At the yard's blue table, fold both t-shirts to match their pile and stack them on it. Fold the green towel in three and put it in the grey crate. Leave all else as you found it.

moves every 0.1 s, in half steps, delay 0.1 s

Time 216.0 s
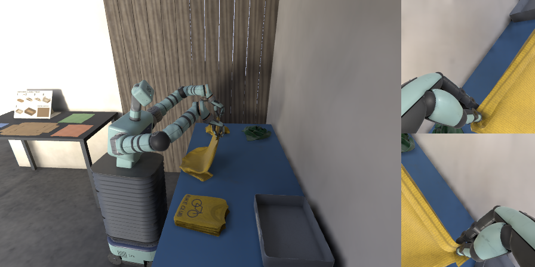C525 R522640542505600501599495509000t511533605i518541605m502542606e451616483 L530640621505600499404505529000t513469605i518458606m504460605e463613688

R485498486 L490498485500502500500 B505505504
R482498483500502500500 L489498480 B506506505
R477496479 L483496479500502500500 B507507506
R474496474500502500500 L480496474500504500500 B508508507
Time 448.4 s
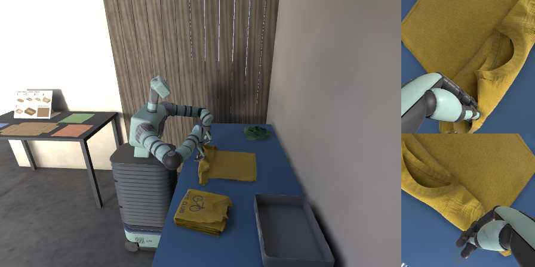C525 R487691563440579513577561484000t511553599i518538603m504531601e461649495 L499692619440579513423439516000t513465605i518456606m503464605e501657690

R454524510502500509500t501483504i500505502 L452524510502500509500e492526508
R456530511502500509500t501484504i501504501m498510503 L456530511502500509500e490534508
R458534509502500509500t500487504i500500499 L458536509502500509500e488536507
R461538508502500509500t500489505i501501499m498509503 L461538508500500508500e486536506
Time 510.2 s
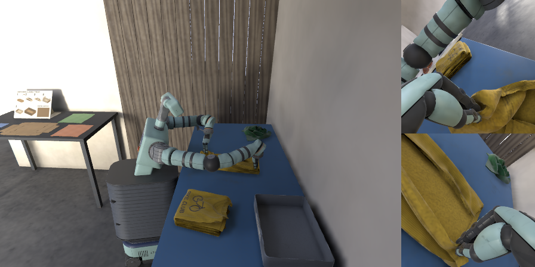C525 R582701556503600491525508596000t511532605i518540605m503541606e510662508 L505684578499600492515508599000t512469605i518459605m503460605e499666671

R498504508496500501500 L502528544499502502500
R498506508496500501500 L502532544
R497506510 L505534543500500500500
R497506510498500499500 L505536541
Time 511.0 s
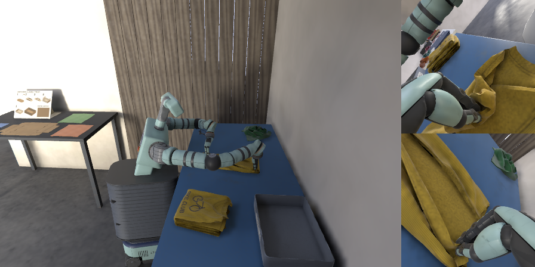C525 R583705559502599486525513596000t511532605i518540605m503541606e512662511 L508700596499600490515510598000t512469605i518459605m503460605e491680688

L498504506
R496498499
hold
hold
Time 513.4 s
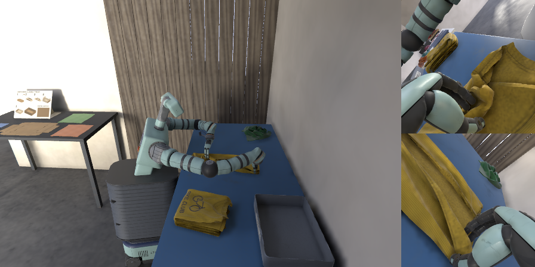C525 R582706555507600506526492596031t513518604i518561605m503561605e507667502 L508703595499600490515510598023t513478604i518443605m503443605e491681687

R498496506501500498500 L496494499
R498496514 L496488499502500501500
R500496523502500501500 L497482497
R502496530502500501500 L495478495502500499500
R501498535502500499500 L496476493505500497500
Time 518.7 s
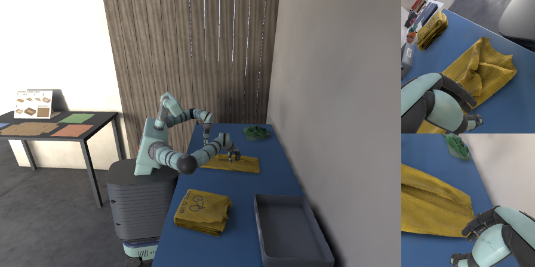C525 R547685549501600500578499562031t513518604i518561605m503561605e481644477 L507695624501599514504486599014t512474605i518447605m503447606e481664705

hold
hold
hold
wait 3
B498502496
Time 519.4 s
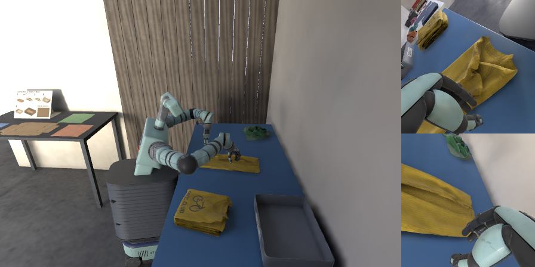C525 R546685549500600500578500562031t513518604i518561605m503561605e481644477 L507695624501599514503486599014t512474605i518447605m503447606e481664705

B494509483
L494496500 B489519466
B484528451
L494496507500500500500 B480534442
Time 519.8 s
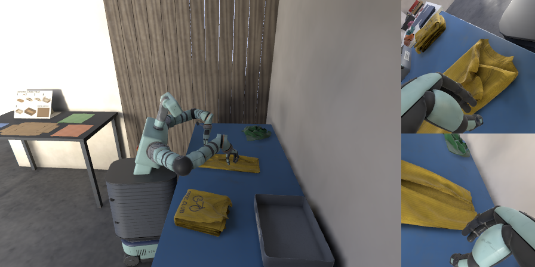C525 R541685544500600500582500558031t513518604i518561605m503561605e471644477 L506695621501599514508486599014t512474605i518447605m503447606e483663704

B479537437
B479535439
B482530447
L501498498 B486523459
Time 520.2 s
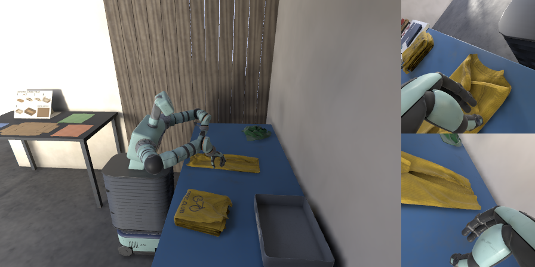C525 R521684535500600500590500544031t513518604i518561605m503561605e438644480 L499694617504599513524486596014t512474605i518447605m503447606e492663701

B492514475
R501500498
hold
hold
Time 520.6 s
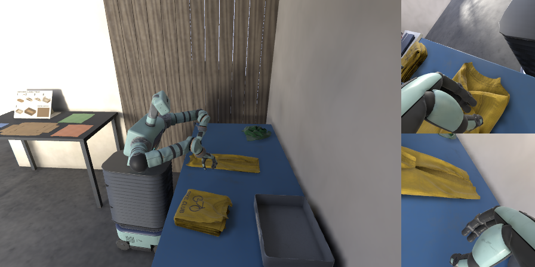C525 R509684531500600500594500534031t513518604i518561605m503561605e424644483 L495695614505599513534486593014t512474605i518447605m503447606e496663699

hold
hold
hold
hold
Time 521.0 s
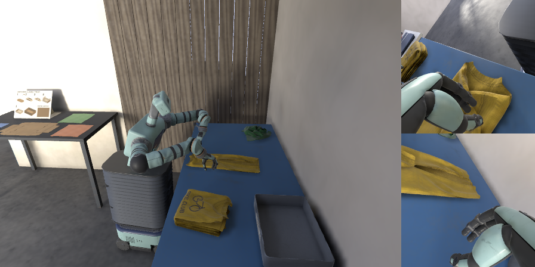C525 R509685530500600500594500534031t513518604i518561605m503561605e424644483 L495695613505599513534486593014t512474605i518447605m503447606e496663699

hold
hold
hold
R498492501 L498492501
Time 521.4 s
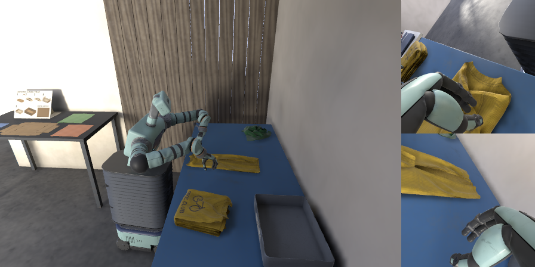C525 R509685530500600500594500534031t513518604i518561605m503561605e424644483 L495695613505599513534486593014t512474605i518447605m503447606e496663699

R495476503e504496501 L495478503e494478500
R493456502499500498500e502484501 L495460503499500498500e485454500
R493444502e501474502 L495446503e482442499
R495448503e507476506 L493448502e483450495
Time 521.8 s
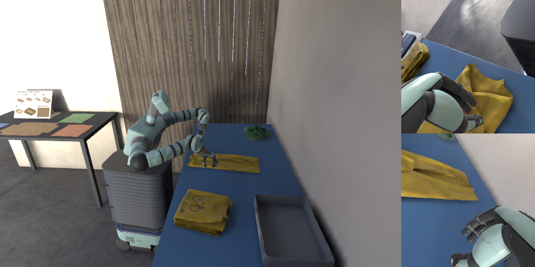C525 R509681530500600500594500534031t513518604i518561605m503561605e424642483 L495691613505599513534486593014t512474605i518447605m503447606e495658700

R499456502e507476506 L498456501e483456495
R502460501e506472508 L502460501e483454495
R502464501e506474508 L502464501e485456494
R502470501e506482508 L500468500e487464494
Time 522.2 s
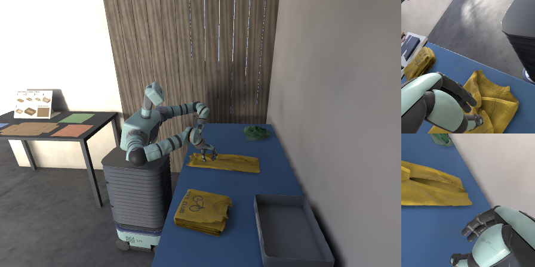C525 R508670530501600500594499534031t513518604i518561605m503561605e424635484 L495680614506599513534486593014t512474605i518447605m503447606e490646699

R502484501501500502500e507488506 L501484502501500502500e487476494
R500498500e505500504
R499502502e506508502 L499500502
L500500500
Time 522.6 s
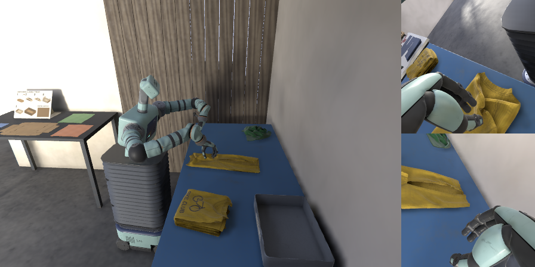C525 R509666530500600501594500534031t513518604i518561605m503561605e424632485 L495676614504599513534486593014t512474605i518447605m503447606e488640699

hold
hold
R492494508499502498500t500494500i500505500m500506500 L495494503499492498500t500504500i500496500m500496500
R487498517499504498500 L495498503498482499500t500510500i500491500m500490500
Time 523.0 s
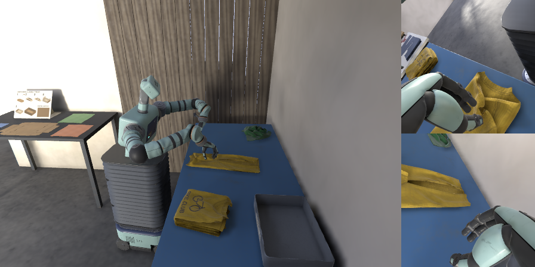C525 R509666530499600500594500534031t513518604i518561605m503561605e424633485 L496676613504599513534486593014t512474605i518447605m503447606e488640699

R483502524500506500500i500505500 L495500505496474499500t500514500i500487500m500486500
R481504530500506500500 L496502505496470499500
R478506534500506500500 L496504505496468499500
R478510535500506500500 L495506505496466499500
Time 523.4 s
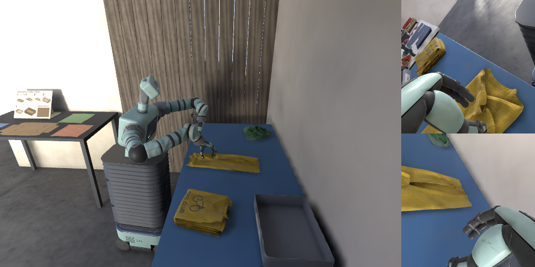C525 R506667535500600500595500531041t513512604i518566605m503567605e424632485 L495677614503599512517488598037t512485605i518436606m503435606e487640702

R478512535500506500500 L495508503496466499500
R478512535500508500500 L495508503496466499500
R480514536500508500500 L495508503496466499500
R480516536500506500500 L495510503498468499500
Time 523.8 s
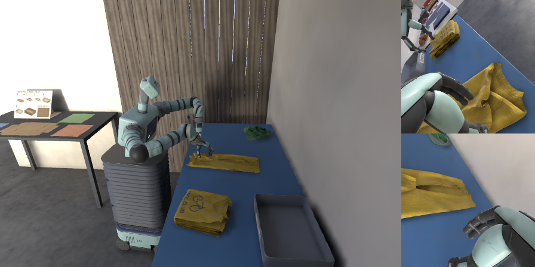C525 R502671542500600500597500525042t513512604i518567605m503567605e425633486 L494679614500600510491490599042t512488605i518434606m503433606e485639706

R478518535500506500500 L495512503498468499500
R478518535500506500500 L495510503496466499500
R480518536500506500500 L495512503496466499500
R479520538500506500500 L495514503496466499500
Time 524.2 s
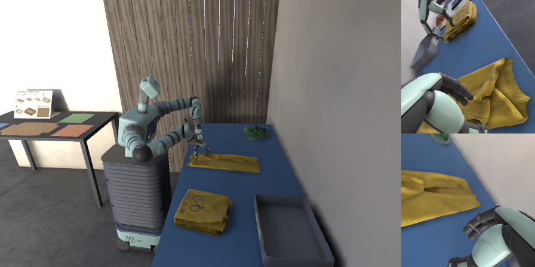C525 R498675550500600500598500520042t513512604i518567605m503567605e428634487 L494682615499600507465492594042t512488605i518434606m503433606e484638707

R479522540500506500500 L496514501496466499500
R479522538500508500500 L496514501496466499500
R479522538501508498500 L495514503497468497500
R477524537501506498500 L495516503497468497500
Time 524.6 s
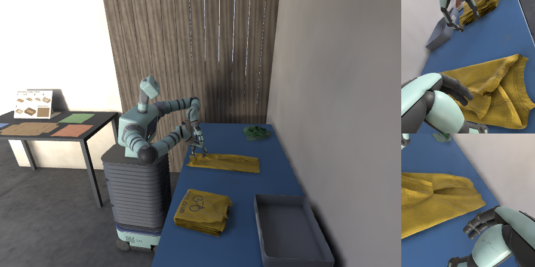C525 R494681558500600499599500515042t513512604i518567605m503567605e434637489 L493686615498600504442495582042t512488605i518434606m503433606e484639707

R477526539501506498500 L494518500497466497500
R478530542501508498500 L494520500497466495500
R480534542501508498500 L496522499497466495500
R480536542501508498500 L496524499495466495500
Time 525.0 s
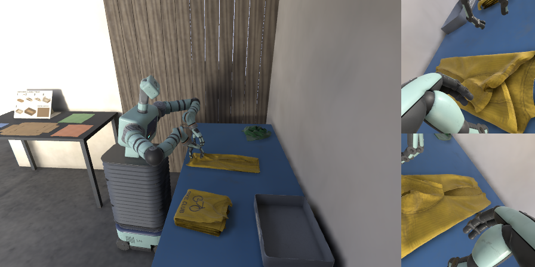C525 R489688567502600500600498509042t513512604i518567605m503567605e441642494 L492691615500600501424499564042t512488605i518434606m503433606e486642704

R478538542501506496500 L494526500495466495500
R479536540499506496500 L494526500497468495500
R483528533501506498500 L494520498497476495500
R487520524500504500500 L496512499497484497500
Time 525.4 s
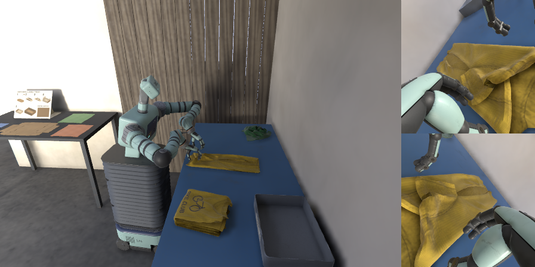C525 R486696576505600500600495504042t513512604i518567605m503567605e449649501 L492697615503600499410503543042t512488605i518434606m503433606e488646698

R492510512500502500500 L496506499499492498500
L496500499500496500500
hold
L498496499
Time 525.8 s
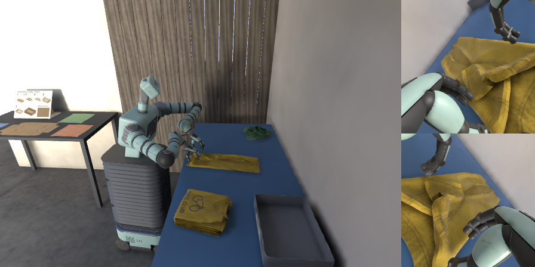C525 R484700579505600500600495502042t513512604i518567605m503567605e452652504 L492699615505600498407505535042t512488605i518434606m503433606e489648695

R498498501 L498498499
R498508501 L498508499
R499518502 L498520499
R499526502 L499526498
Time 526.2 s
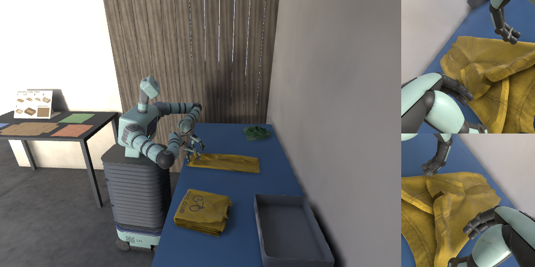C525 R484701579505600500600495502042t513512604i518567605m503567605e452653504 L491701614504600498407505535042t512488605i518434606m503433606e489649695

R500530500 L499530498
R500524500 L498524499
R498516501 L498516499
R498510501 L498512499
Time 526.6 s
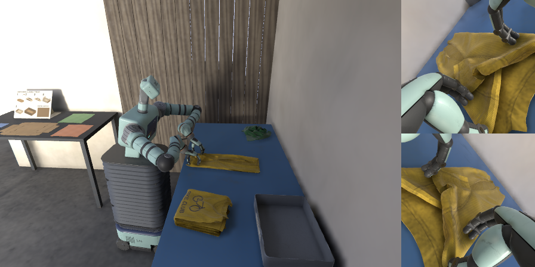C525 R485707579505600500600495502042t513512604i518567605m503567605e451658505 L492707614504600498407505535042t512488605i518434606m503433606e488654695

R498508501 L498508501
R498504499 L498504501
R498502499
Lt501500500m500501499
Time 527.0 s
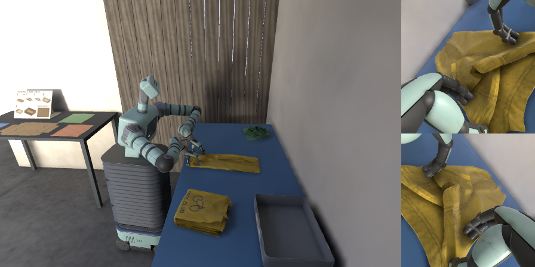C525 R484709579505600500600495502042t512512604i518567605m503567605e451659505 L492709614505600498407505535042t512488604i518434606m503433606e488656695

hold
Lt501501500
hold
Rt501503501i500498501m500497500 Lt501497500i500503500m500502500
Rt500505500i500495500m500495500 Lt501495500i500505500m500504500
R498502501 Li500505500
Rt500505500i500494500m500495500 Li500506499m500504500
Rt501505500i500495500m500495500 Lt500496500i500506500m500504500
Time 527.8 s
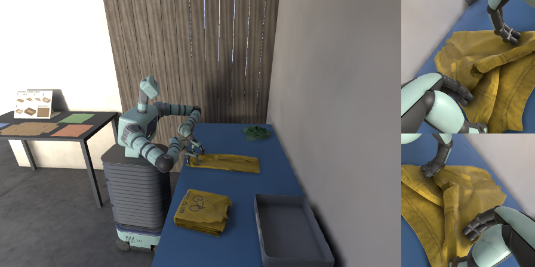C525 R484709580504600500600496502037t512514604i518563605m503563605e451660505 L491709614504600498407505535036t512485604i518437606m504436605e488656695

Ri500495500m500495500 Lt500496500m500504500
Rt501505500i500494500m500495500 Lt500496500i500504500m500504500
Rt501505500i500495500m500495500 Lt500496500i500506500m500504500
Rt501505500i500495500m500495500 Lt500495500i500506500m500504500
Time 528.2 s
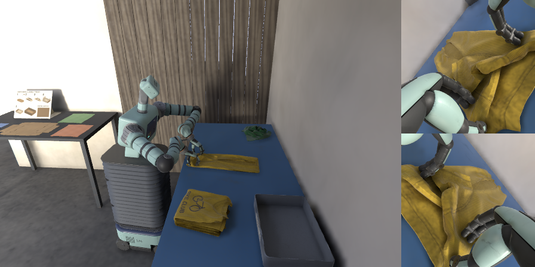C525 R484709580504600500600496502030t512516605i518558605m503558605e451660505 L491709614504600498407505535029t512483604i518442606m504440605e488656695

Rt501506500i500494500m500494500 Li500506500m500504500
Ri500494500m500494500 Lt500495500i500507500m500504500
Rt501506500i500494500m500494500 Lt500494500i500507499m500505500
Rt500507500i500493500m500494500 Li500507499m500505500
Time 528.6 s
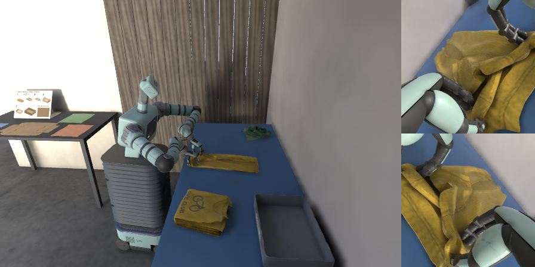C525 R484709580504600500600496502023t512518605i518553606m503554606e451660505 L491709614504600498407505535023t512481605i518447606m504444605e488656695

Ri500493499m500494499 L498502501t500494500i500508499m500505500
R498504499t500508499i500492499m500493499 Lt500493500m500505500
Rt500509499i500492498m500494499 Lt500493500i500506500m500505500
Rt501503499i500494499m500494500 Li500507498m500506499
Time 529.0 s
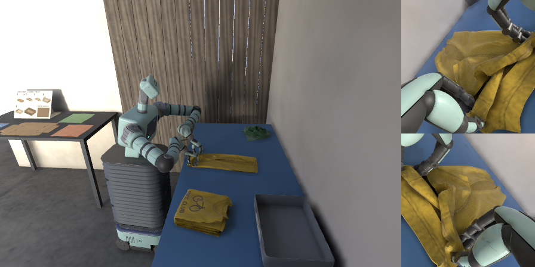C525 R484709580504600500600496502012t512521605i518545606m503547606e451660505 L491709614504600498407505535013t512477605i518454606m504448606e488656695

Ri500495499m500494500 Lt500497499m500506499
Rm500494499 Li500506498m500507499
Rt501517496i499493497m500495497
Rt503531488i498485492m501491494 Lm500506499
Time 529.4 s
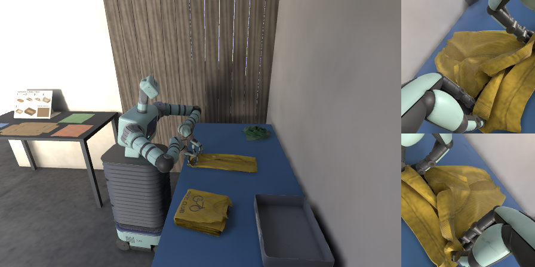C525 R484709580505600500600495502007t513522605i518540605m503542606e451660505 L491709614504600498407505535008t512477605i518459605m503453606e488656695

Rt505541480i497479487m501488492 Lm500506499
Lm500506499
Lt501489497i499502499m500503498
Ri497478486 Lt502475491i498511495m501507495
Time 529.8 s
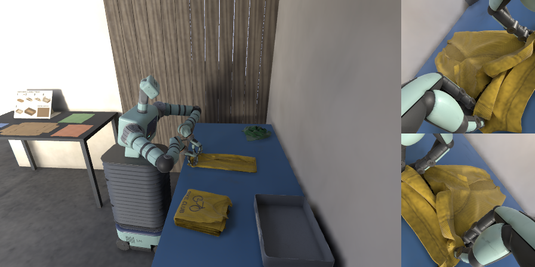C525 R484709580505600500600495502000t513527604i517539605m504540604e451660505 L491709614505600498407505535005t513477605i518461604m503457606e488656695

Ri497477486m500488493 Lt504463483i497519490m501511493
Rt505537480 Lt505463481i497522487m501512493
hold
L498500501t506463480i497523486m500511494
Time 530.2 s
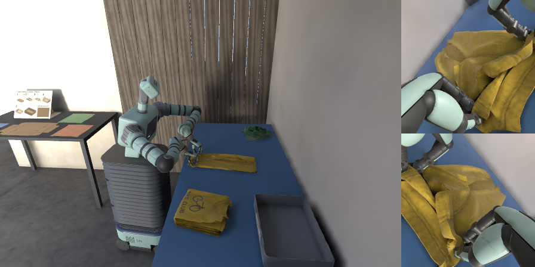C525 R484709580505600500600495502000t513528604i518540605m504540604e451660505 L491709614505600498407505535000t512472605i517461605m504460604e488656695

R496502501m501488493 L496500501
Ri496476485 Lt505463480
Lt505462479i496524485m501512493
R496502501 L496500501
R494502500 L493500502
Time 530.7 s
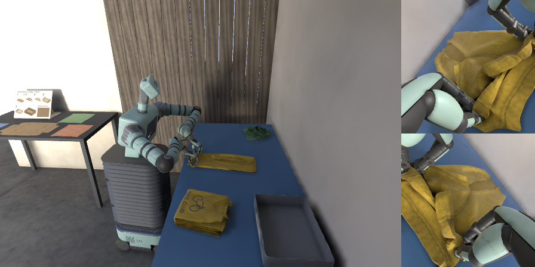C525 R484709580505600500600495502000t513528604i518540605m503539604e451660505 L491709614505600498407505535000t513472605i518460605m504461604e488656695

hold
Rt504537480
R494502500 L496502501
hold
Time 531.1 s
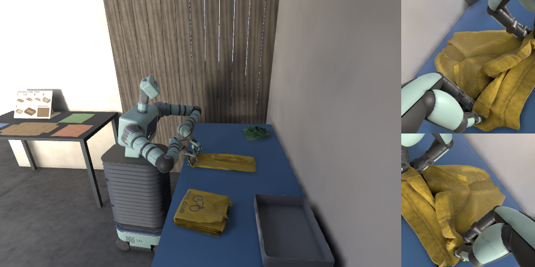C525 R484709580505600500600495502000t513528604i518540605m503539604e451660505 L491709614505600498407505535000t513471605i518460605m503461604e488656695

Rm502488493 L496500501
R496502501 L496500501
R494502500
L496502501
Rm502488493
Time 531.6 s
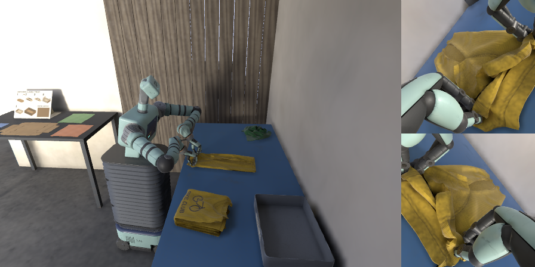C525 R483709580505600500600495502000t513528604i518540605m503539605e451660505 L490709614505600498407505535000t513471605i518460605m503461604e488656694

hold
L498500501
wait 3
R500494500 L502492501
R506484500 L506482500502500501500
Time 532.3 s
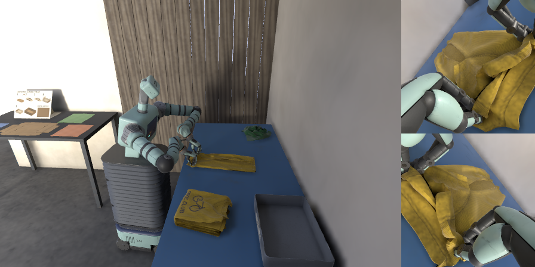C525 R483709580505600500600495502000t513528604i518540605m503539605e451660505 L490709614505600498407505535000t513471605i518460605m503461604e488656694

R511472497499500502500t504537479 L511472499501500502500
R515462498 L513464497
R515460498499500502500 L515460498501500502500
R515460498501500504500 L515460498
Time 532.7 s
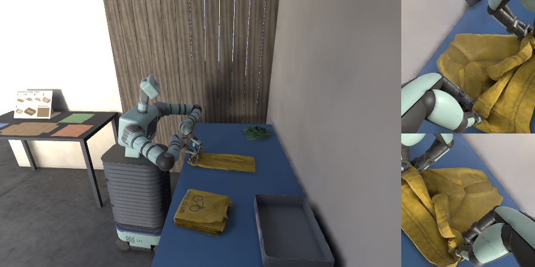C525 R486704579504600499600496502000t514529604i518540605m504536604e452656505 L493704614503600498407504536000t513471605i518460605m503462604e489652695

R517460498 L515460498501500502500
R515462498499500502500 L515462498
R511470497 L511468499499500502500
R507478498 L506478500
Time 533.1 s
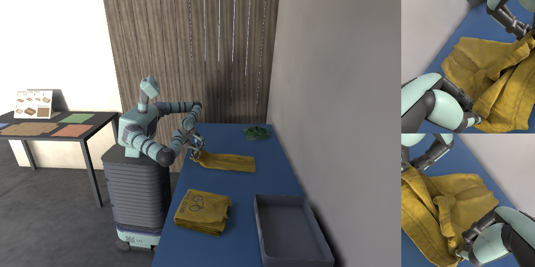C525 R489696579501600500600499502000t514529604i518540605m504536604e453649505 L496696613501600499407501535000t513471605i518460605m503462604e489645695

R504486501 L502488499
hold
hold
hold
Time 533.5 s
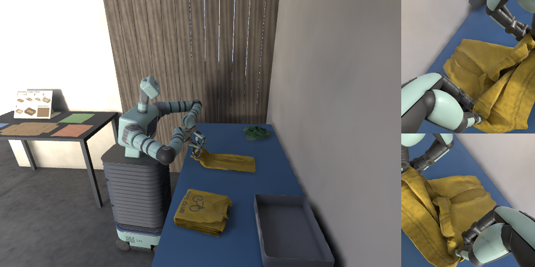C525 R491693579501600500600499502000t514529604i518540605m504536604e453647505 L498693613501600499407501536000t513471605i518460605m503462604e489643695

hold
hold
R498500499
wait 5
R507480498 L508478500501500498500
